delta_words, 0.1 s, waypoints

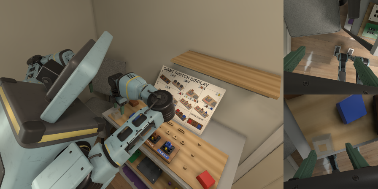R -116 575 599, 0 100 0, 65 0 -76, 66. L -362 536 772, 0 100 0, 74 0 -67, 110. Base. Camera 658, 3 60 80, 100 -5 0

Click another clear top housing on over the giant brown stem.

R left 19 down 19 away 14 cw 1 L right 0 tipaway 0 B500500500
